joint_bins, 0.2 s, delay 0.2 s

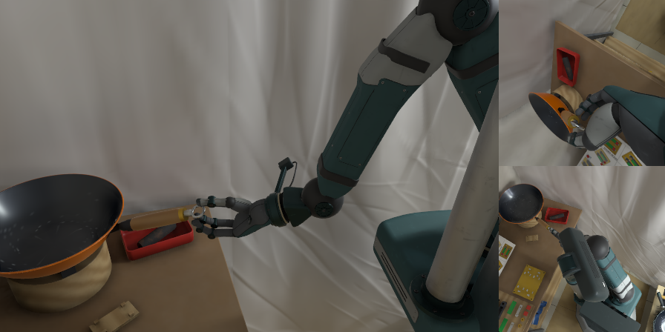R joints -80 26 136 -49 170, 170 543 1001, 8 97 23, 17 22 -96, 35, tips 15 21 125, 24 72 125, 6 72 125. Torso joints 611. Base. Camera -425 505 1468, 85 -8 -52, -9 -100 1

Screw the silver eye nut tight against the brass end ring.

134 127 129 130 51 95 128 128 128 128 128 128 128 128 128 128 128 128 128
